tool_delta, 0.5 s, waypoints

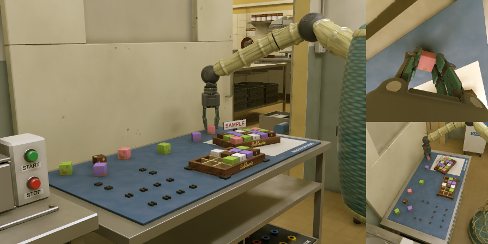R 122 376 1830, 0 100 0, 100 0 3, 36. Camera 427, 0 19 98, 100 2 0

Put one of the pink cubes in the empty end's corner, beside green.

R473499412500500472499
